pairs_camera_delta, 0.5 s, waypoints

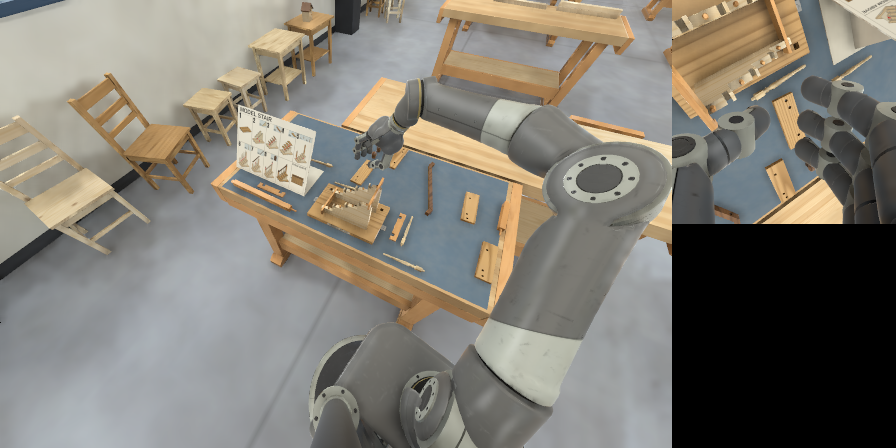R 115 -234 814, -33 25 91, -53 -85 4, 23, tips 0 -24 176, 30 22 178, 0 22 178, -30 22 178. Base. Camera 869, 0 -54 -84

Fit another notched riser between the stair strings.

position x=+37 y=+89 z=+15 rotation rx=-8.7 ry=+1.9 rz=-30.5 grip=+1 thumb thumb_x=+0 thumb_y=+0 thumb_z=+0 index index_x=+0 index_y=+0 index_z=+0 middle middle_x=+0 middle_y=+1 middle_z=+0 ring ring_x=+0 ring_y=+0 ring_z=+0 | base forward=+0 left=+0 turn_left=+0.0
